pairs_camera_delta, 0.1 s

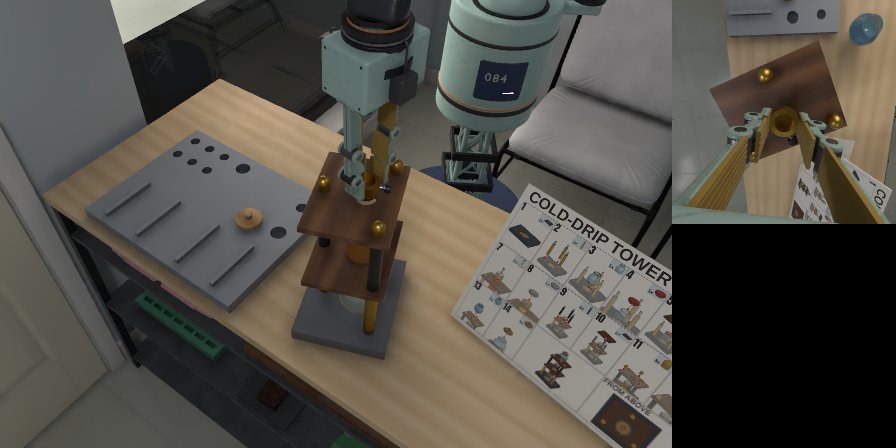R 49 -75 883, -1 67 74, 72 -51 47, 40. Base. Camera 1774, 1 -67 -74

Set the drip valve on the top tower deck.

position x=+0 y=+4 z=+5 grip=-10 | base forward=+0 left=+0 turn_left=+0.0
